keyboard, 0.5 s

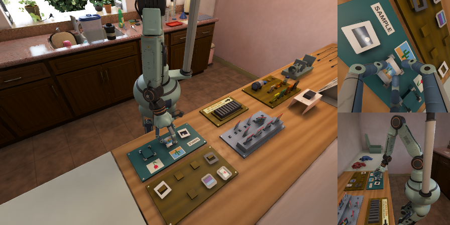R 12 662 514, 31 88 -36, -48 -18 -86, 36, tips 0 -25 144, 24 14 146, -20 17 144. Base. Camera 694, 0 68 73, 100 -1 0

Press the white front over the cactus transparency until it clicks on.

> d3 r20 s1 z14 thumb 0 -9 0 index 8 5 0 middle -4 5 -1
